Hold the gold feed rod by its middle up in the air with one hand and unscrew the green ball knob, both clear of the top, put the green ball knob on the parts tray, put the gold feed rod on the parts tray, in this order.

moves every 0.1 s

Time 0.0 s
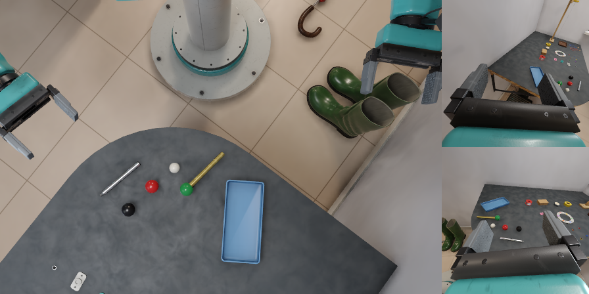C585 R424679273571514431436471429094 L573665286482513403402506519094

R500500500500500500460 L500500500500500500460
R504500497502499500460 L495503499501501500460
R510501492505499500462 L487507496502502499460
R518503486509498500500 L475513492503503499460
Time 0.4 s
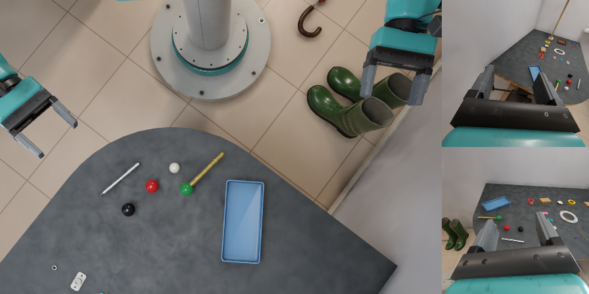C585 R427679270572518432437475427065 L570667285480515403402506521068

R525503481513496500500 L463519489505505498461
R528504479515495501500 L456524487507507497500
R526504481516495501500 L454526487507509497500
R524503483517494500500 L453526488508510497500
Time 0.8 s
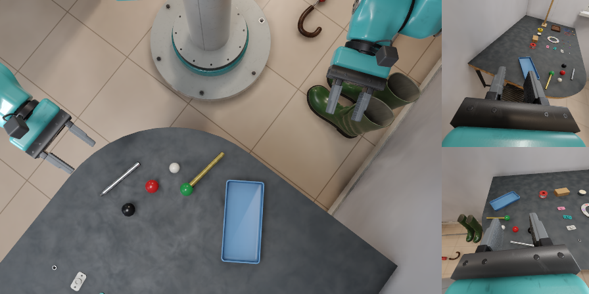C585 R438681262576532444443492418050 L551677280470526408406507532033

R524503483517494500500 L453526488509510496500
R523503484517495500500 L454526487509510496500
R522503485517495500500 L455527487510510496500
R521502485516495501500 L455528488510511496500
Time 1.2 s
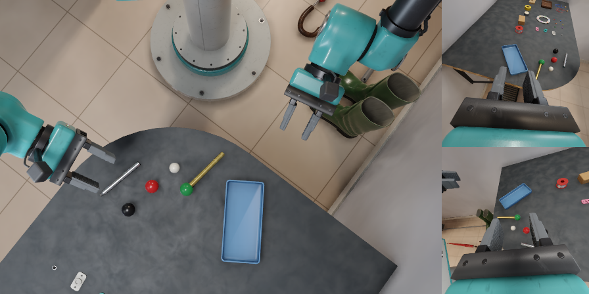C585 R448682255580545461451514414050 L531689274460540418412507547033

R521502485516495501500 L455528488510511496500
R522502485516495500500 L456528488509510497500
R522503484517495500500 L457528487509510497500
R524503483517495501500 L457530487509510496500
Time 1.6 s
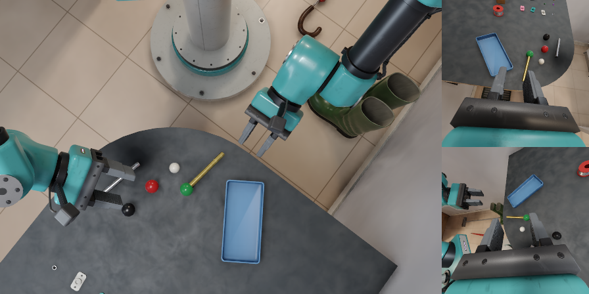C585 R457683248582553480457535417050 L511701268450553431421504561033

R524502483517495501500 L458530487509509496500
R525502483516496500500 L462531488508508497500
R526502481515496500500 L465532488506507498500
R523502483512496500500 L475527490504505498500
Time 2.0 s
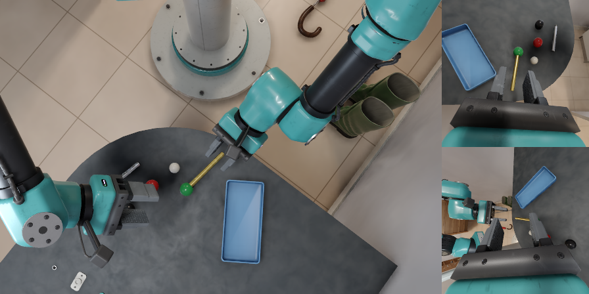C585 R468684240583556498462553424050 L495715263446562443428501570033

R517501488508497500500 L485519493503503499500
R510500493 L493510497
R503500497501500500500 L498504499
R500500500
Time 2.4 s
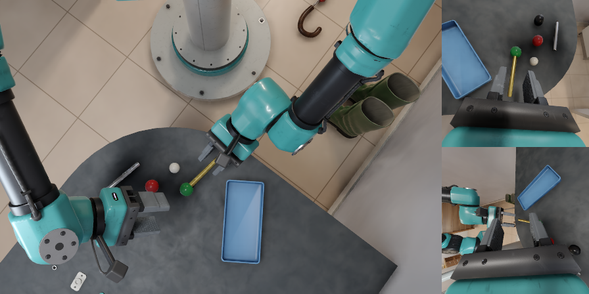C585 R472684238583556503464557426050 L492719262445563446430500571033

hold
L500500500
L498504498
L494510494
L490519490
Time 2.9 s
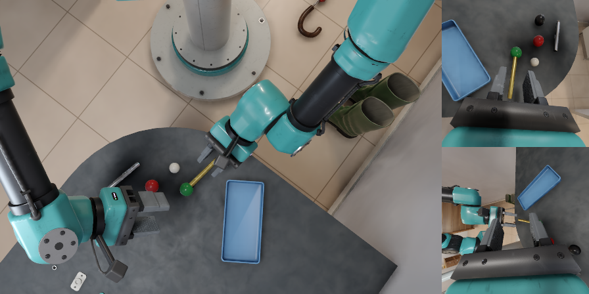C585 R472684238583556503464557426050 L491721260445563445429500571033

L487528489500501499500
L489529489
L493522493
L496515496
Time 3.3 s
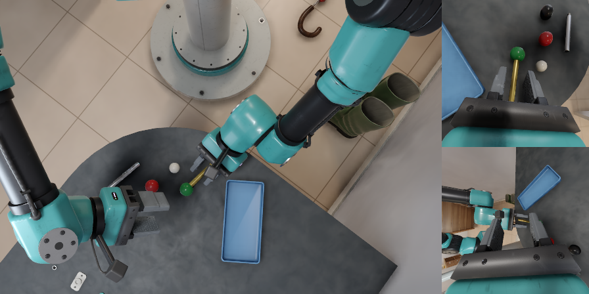C585 R472684238583556503464557426050 L487732256445564446430500572033

L498508498
hold
L500501500
L500500500500500500466
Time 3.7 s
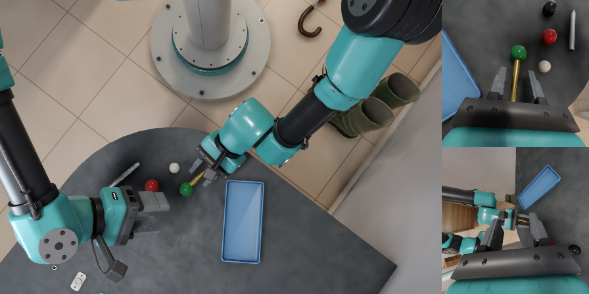C585 R472684238583556503464557426050 L486734256445564446430501571033

hold
hold
hold
hold
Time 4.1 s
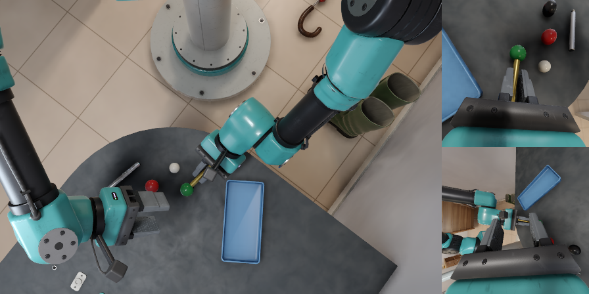C585 R472684238583556503464557426050 L486734256445564446430501572011

hold
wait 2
R503502500503502500500 L501490500
R506504500506504500500 L502480499500501501500
R508505500509506500500 L504471496497504502500
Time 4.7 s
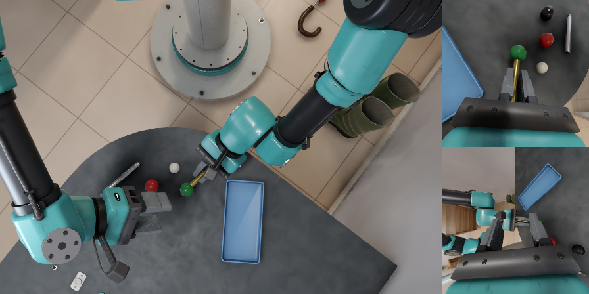C585 R473685238583556503462560430050 L487730255444563446431500572011

R509506500513509500500 L507468492494507504500
R510507501514510501500 L510470491491511506500
R510507500514510501500 L510476490489513507500
R509506500515510500500 L511480489488513508500
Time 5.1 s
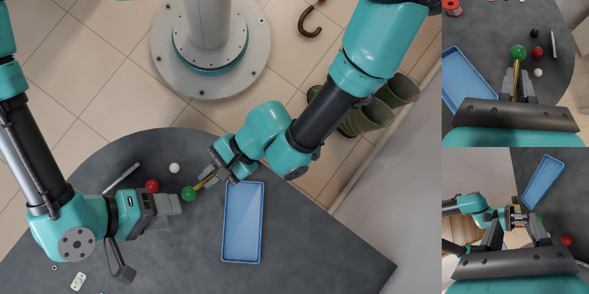C585 R477688238583556503453572449050 L490718252432552448442505581011

R508506500515510500500 L512483489489513508500
R508506500515510501500 L513485489489513508500
R508505500514510501500 L513487489488513508500
R509505501514510500500 L514487488488513508500
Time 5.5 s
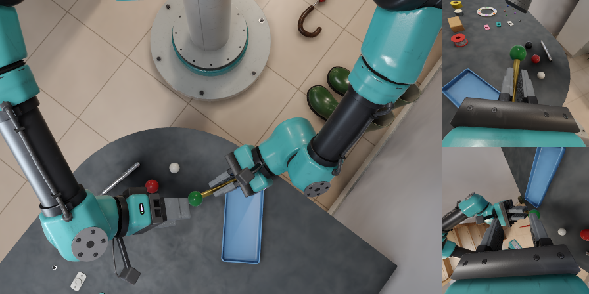C585 R481690238583556503446580475050 L496711247417534456458514590011

R510506501514509500500 L516489487489513508500
R510507500514509500500 L517490486489513507500
R509507500513509501500 L517491486489512507500
R507505500510507501500 L514493489492508505500
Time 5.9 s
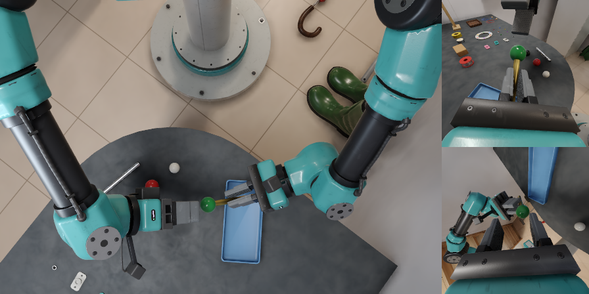C585 R485693238583556503444583500050 L503706241407518469474525593011

R505503500506504500500 L510497492496505503500
R502501500 L505498496498503502500
R501501500
hold
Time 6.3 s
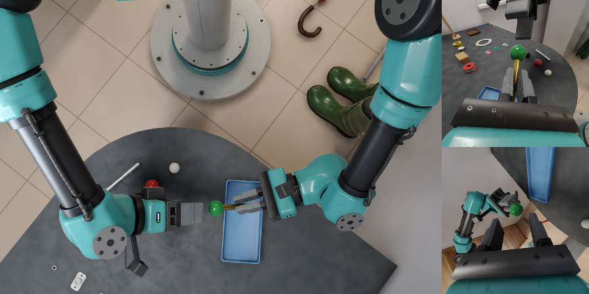C585 R487694238583556503444583506050 L506705239405514473478528593011

hold
R506504501
R513510501
R521516501
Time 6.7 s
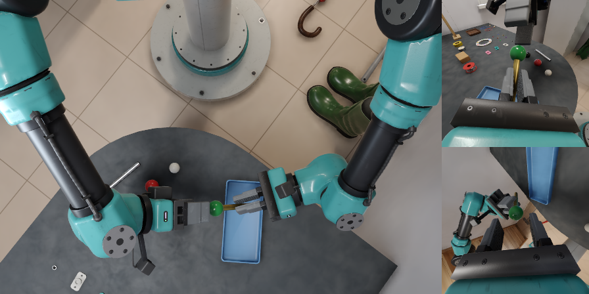C585 R490697238583556503444583506050 L506705239405514473478528593011

R526518502
R522515502
R514510501
R507504500
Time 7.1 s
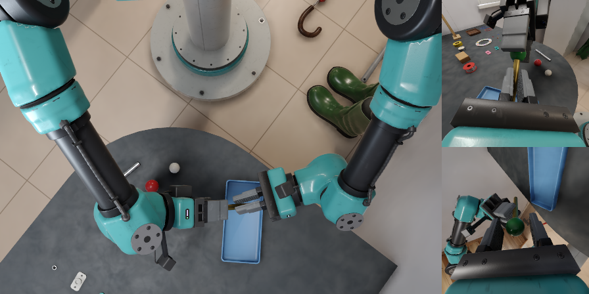C585 R498703239583556503444583506050 L506705239405514473478528593011

R502501500
hold
R500500500500500500474
hold
hold
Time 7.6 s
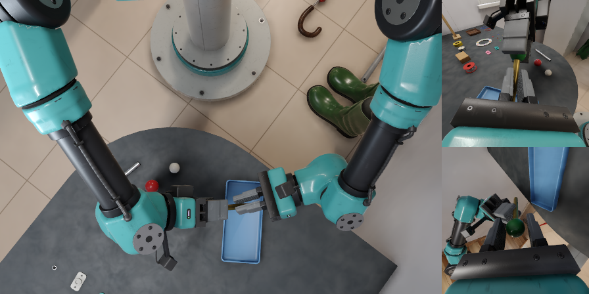C585 R499703239583556503444583506036 L506705239405514473478528593011

hold
hold
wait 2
R500500500500500500490
hold
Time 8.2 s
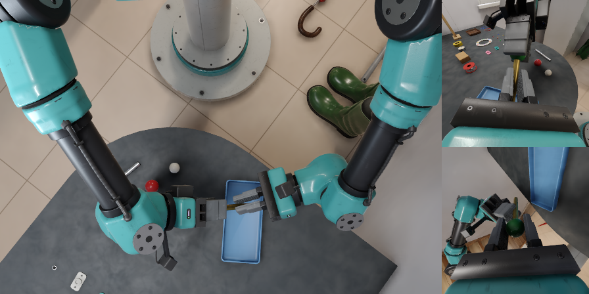C585 R499703239583556503444583506031 L506705239405514473478528593011

hold
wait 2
R500500500482488499500
R500500500464476499500
R500500500456471499500
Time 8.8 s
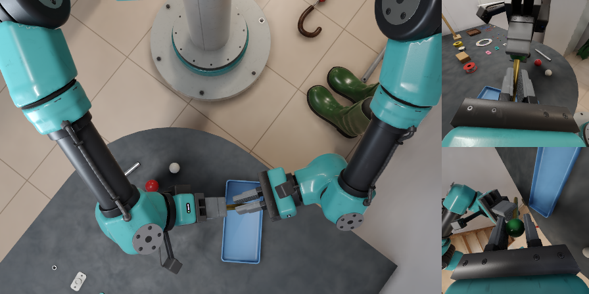C585 R499703239583556503446581475031 L506705239405514473478529593011

R500500500455470499500
R500500500456470499500
R500500500456471499500
R500500500456471499500
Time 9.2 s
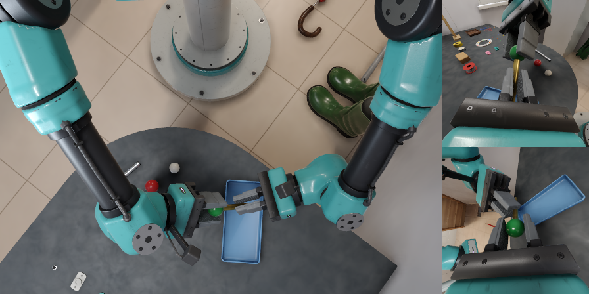C585 R499703239583556503474543413031 L506705239405514473478528593011

R499500499456471499500
R500500499456471499500
R500500499456471499500
R500500500456472499500
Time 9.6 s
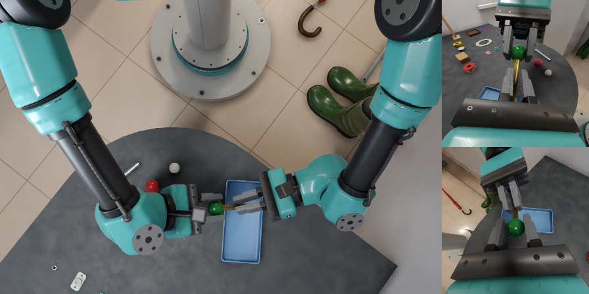C585 R498703239583556503518479404031 L506705239405514473478529593011

R500500500456471499500
R500499499456471498500 L500499500501499500500
R500500499456471498500 L500500500
R499500500456471498500
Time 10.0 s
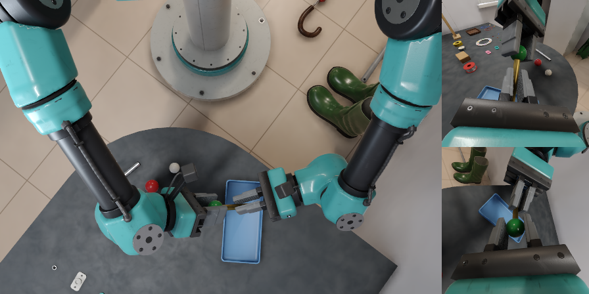C585 R498703239583556503551428453031 L506705239405515473478528593011

R500500500457472498500
R500499500456471498500
R500499500456471498500
R500499500456470498500
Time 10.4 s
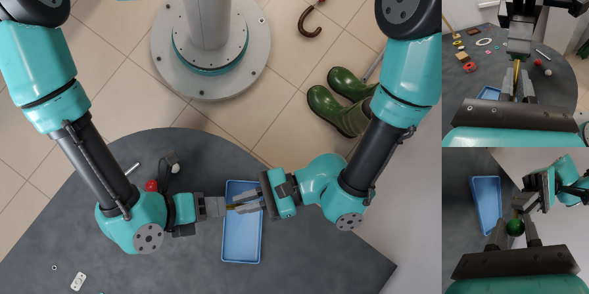C585 R498703239583556502553421530031 L506705239405515473478528593011

R499499500457470498500
R499500500457471498500 L500500500500500501500
R499500500456470498500
R500499500456470499500
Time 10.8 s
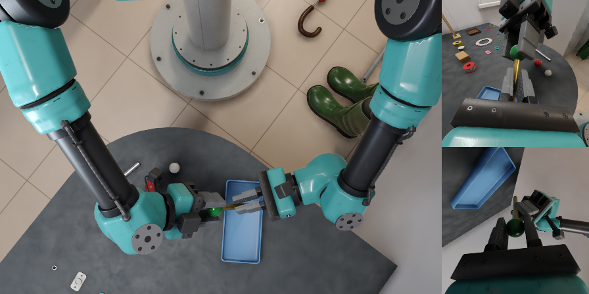C585 R498703239583556503524461589031 L506705239405514473477528593011

R500499500457471499500
R500500500456470499500
R499500500455470498500
R499500500456471498500
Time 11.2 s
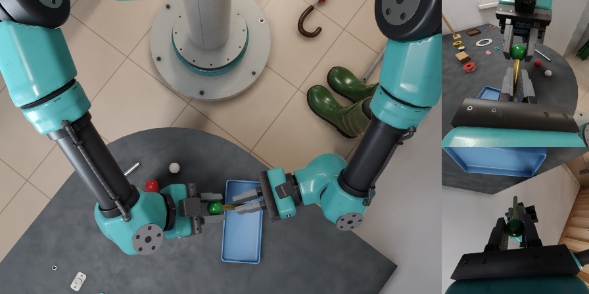C585 R498703239583556503480525595031 L506705239405514473477528593011

R499500500456471499500
R499499499457471499500
R499499499467478499500
R500500500485491499500
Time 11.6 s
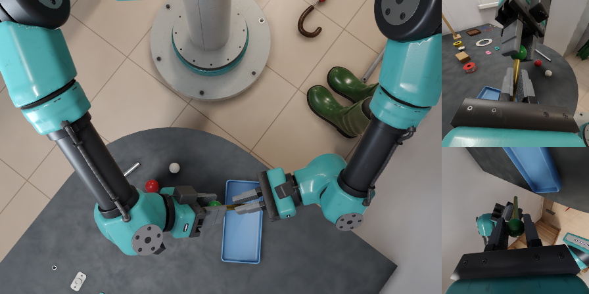C585 R498703239583556503450570551031 L506705239405514473477528593011

hold
hold
R499499499500500500511
hold
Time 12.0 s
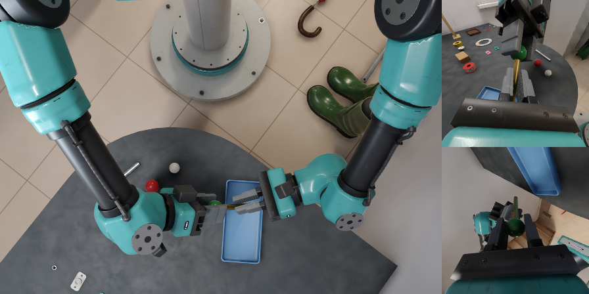C585 R498702239583556503449572548037 L506705239405514473478528593011

R500500500
hold
hold
R500500500511508500500
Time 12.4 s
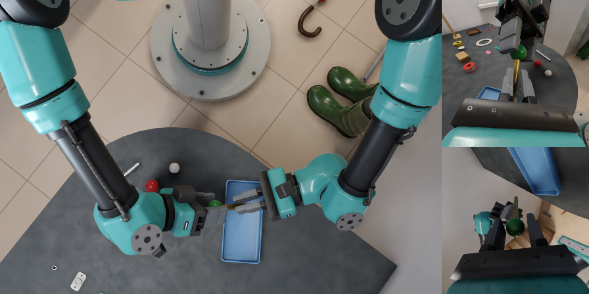C585 R498702239583556503450571550042 L506705239405514473477528593011

R500500500529520501500
R500500500540527501500
R500500500543529501500
R500500500544530501500
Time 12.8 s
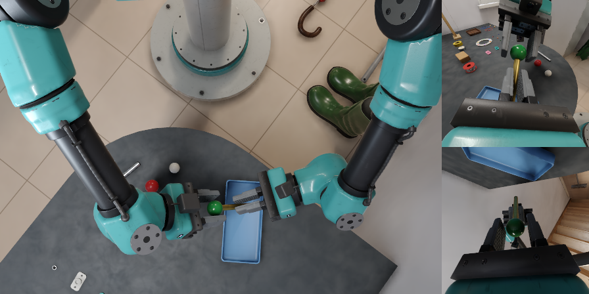C585 R498703239583556503480525595042 L506705239405514473477528593011

R500500500544530502500
R500500500544529502500
R500500500544529501500
R500500500544530501500
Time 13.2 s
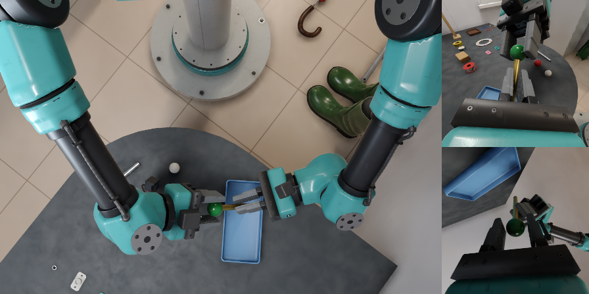C585 R498703239583556503523462589042 L506705239405514473477528593011

R500500500544530501500 L500500500499500500500
R500500500544530501500
R500500499544530501500
R500500499544530501500
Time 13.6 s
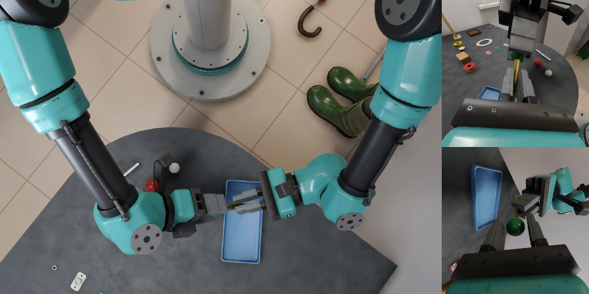C585 R498702239583556502553421530042 L506705239405514473477529593011

R500500500544529501500
R500500500544529501500
R500500500544529501500
R500500500544530501500
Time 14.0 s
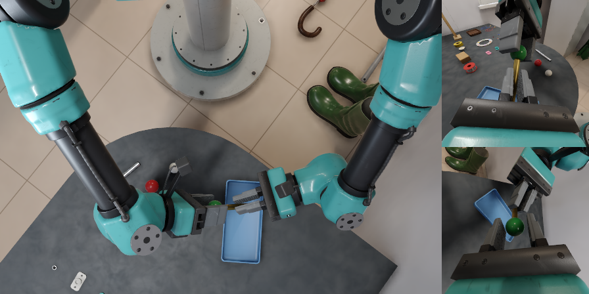C585 R498702239583556503550427453042 L506705239405514473477529593011

R500500500544530502500
R500500500543529502500
R501500500543529501500
R500500500544530501500
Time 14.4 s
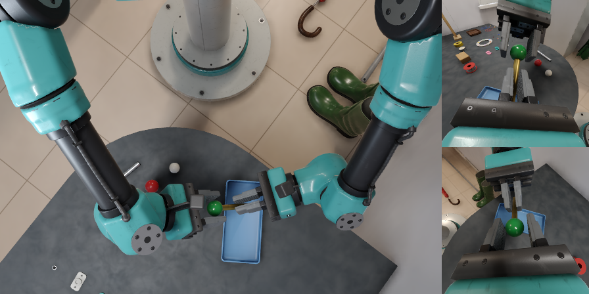C585 R498703239583556503518477404042 L506705239405514473477529593011

R500500500544530501500
R500500500544530501500
R500500500544530501500
R500500500544530501500
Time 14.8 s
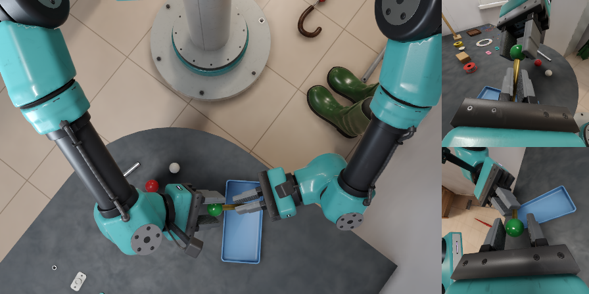C585 R498703239583556502474542413042 L506705239405514473477529593011

R500500499544529501500
R500500499543529501500
R500500500543529502500
R500499501543529502500
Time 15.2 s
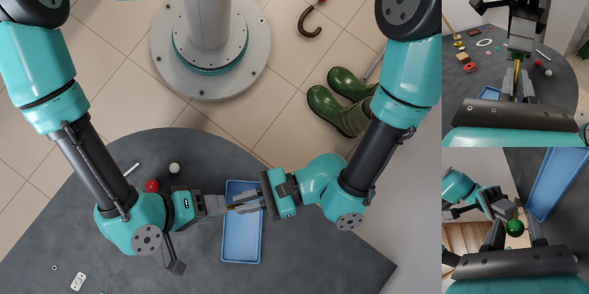C585 R498702239583556503446580474042 L506705239405514473477529593011

R500500500539526501500
R500500500522515500500
hold
hold
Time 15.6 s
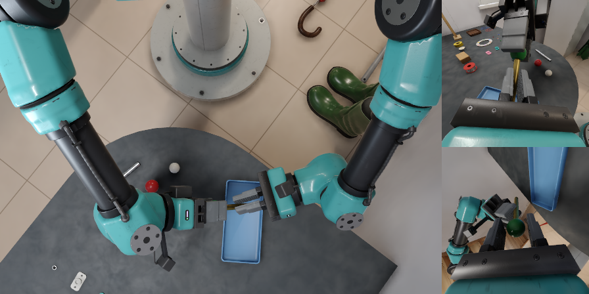C585 R498702239583556503444583507042 L506705239405514473477529593011

R500500500500500500482
hold
hold
hold
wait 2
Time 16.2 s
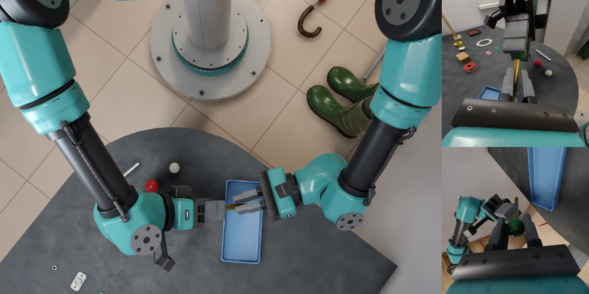C585 R498702239583556502444583507031 L506705239405514473477529593011

R500500500481487500490
R500500500463475499500
R500500500456471499500
R500500499456471499500
